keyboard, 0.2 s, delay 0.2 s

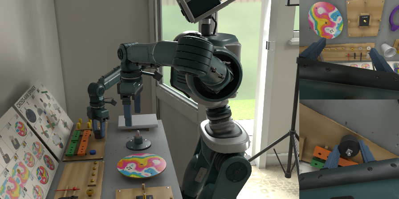R -260 641 1481, -2 100 -1, 71 1 -70, 47. L -67 399 1048, 0 100 0, -20 0 -98, 110. Base. Camera 1507, -1 31 95, 100 3 0

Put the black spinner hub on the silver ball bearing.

R> d34 r18 s13 x10
